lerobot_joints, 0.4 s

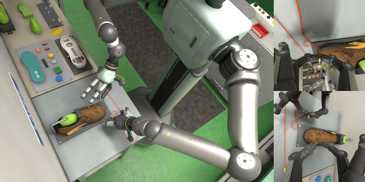R joints 57 36 -67 125 -72 -45 141, 494 -15 964, 48 38 -79, 81 16 57, 13, tips 0 -16 145, 23 103 129, 0 14 147, -23 103 129. L joints 84 51 -112 114 -32 -3 -41, 480 87 889, 14 -57 -81, 98 -5 21, 0, tips 0 11 129, 23 -91 139, 0 -7 130, -23 -90 139. Torso joints 778. Base. Camera 713 324 1779, -41 -30 -86, -82 54 20
{"right_j1.pos": 57.0, "right_j2.pos": 36.0, "right_j3.pos": -67.2, "right_j4.pos": 125.3, "right_j5.pos": -72.3, "right_j6.pos": -44.8, "right_j7.pos": 140.9, "right_grip.pos": 10, "right_thumb_x.pos": 0.0, "right_thumb_y.pos": -16.2, "right_thumb_z.pos": 144.8, "right_index_x.pos": 23.0, "right_index_y.pos": 102.6, "right_index_z.pos": 128.8, "right_middle_x.pos": 0.0, "right_middle_y.pos": 14.2, "right_middle_z.pos": 146.8, "right_ring_x.pos": -23.0, "right_ring_y.pos": 102.6, "right_ring_z.pos": 128.8, "left_j1.pos": 84.2, "left_j2.pos": 51.0, "left_j3.pos": -112.1, "left_j4.pos": 114.4, "left_j5.pos": -32.4, "left_j6.pos": -3.2, "left_j7.pos": -41.1, "left_grip.pos": 0, "left_thumb_x.pos": 0.0, "left_thumb_y.pos": 11.0, "left_thumb_z.pos": 128.9, "left_index_x.pos": 23.0, "left_index_y.pos": -90.7, "left_index_z.pos": 138.8, "left_middle_x.pos": 0.0, "left_middle_y.pos": -6.8, "left_middle_z.pos": 130.3, "left_ring_x.pos": -23.0, "left_ring_y.pos": -89.7, "left_ring_z.pos": 139.1, "t1.pos": 778.3, "forward.pos": 0.0, "left.pos": 0.0, "turn_left.pos": 0.0}

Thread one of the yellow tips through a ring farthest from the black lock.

{"right_j1.pos": 54.8, "right_j2.pos": 32.9, "right_j3.pos": -69.5, "right_j4.pos": 120.8, "right_j5.pos": -67.8, "right_j6.pos": -48.3, "right_j7.pos": 136.0, "right_grip.pos": 11, "right_thumb_x.pos": 0.0, "right_thumb_y.pos": -16.2, "right_thumb_z.pos": 144.9, "right_index_x.pos": 23.0, "right_index_y.pos": 102.7, "right_index_z.pos": 128.7, "right_middle_x.pos": 0.0, "right_middle_y.pos": 14.5, "right_middle_z.pos": 146.9, "right_ring_x.pos": -23.0, "right_ring_y.pos": 102.7, "right_ring_z.pos": 128.7, "left_j1.pos": 76.0, "left_j2.pos": 50.5, "left_j3.pos": -111.0, "left_j4.pos": 101.6, "left_j5.pos": -16.3, "left_j6.pos": 11.3, "left_j7.pos": -54.3, "left_grip.pos": 0, "left_thumb_x.pos": 0.0, "left_thumb_y.pos": 8.9, "left_thumb_z.pos": 127.9, "left_index_x.pos": 23.0, "left_index_y.pos": -94.7, "left_index_z.pos": 135.8, "left_middle_x.pos": 0.0, "left_middle_y.pos": -2.0, "left_middle_z.pos": 127.5, "left_ring_x.pos": -23.0, "left_ring_y.pos": -89.5, "left_ring_z.pos": 139.1, "t1.pos": 777.4, "forward.pos": 0.1, "left.pos": 0.1, "turn_left.pos": 0.0}
